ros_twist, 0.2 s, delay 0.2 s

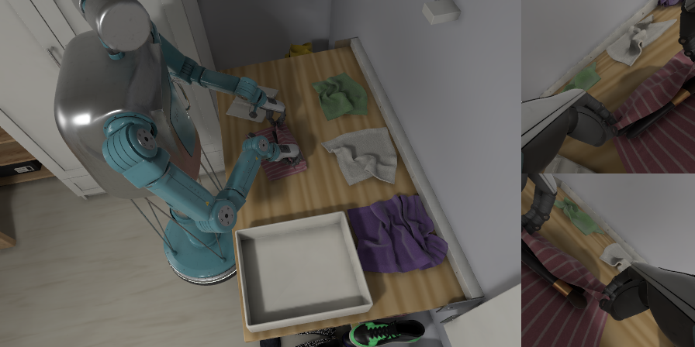R 451 -54 817, 7 6 -100, 99 10 8, 0, tips 16 45 122, 21 56 124, 5 54 123. L 438 146 819, -7 -6 -100, -99 -10 8, 0, tips 17 -43 123, 22 -56 125, 4 -54 124. Base. Camera 317 -790 1915, 1 55 -84, 98 -18 -11

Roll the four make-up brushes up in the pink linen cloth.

right_twist: {linear: {x: -0.001, y: -0.003, z: 0.002}, angular: {x: 0.00, y: 0.00, z: 0.00}}
right_gripper: {position: 0.000}
right_thumb: {thumb_x: 0.000, thumb_y: 0.000, thumb_z: 0.000}
right_index: {index_x: 0.000, index_y: 0.000, index_z: 0.000}
right_middle: {middle_x: 0.000, middle_y: 0.000, middle_z: 0.000}
left_twist: {linear: {x: 0.000, y: 0.000, z: 0.000}, angular: {x: 0.00, y: 0.00, z: 0.00}}
left_gripper: {position: 0.000}
left_thumb: {thumb_x: 0.000, thumb_y: 0.000, thumb_z: 0.000}
left_index: {index_x: 0.000, index_y: 0.000, index_z: 0.000}
left_middle: {middle_x: 0.000, middle_y: 0.000, middle_z: 0.000}
cmd_vel: {linear: {x: 0.000, y: 0.000}, angular: {z: 0.00}}
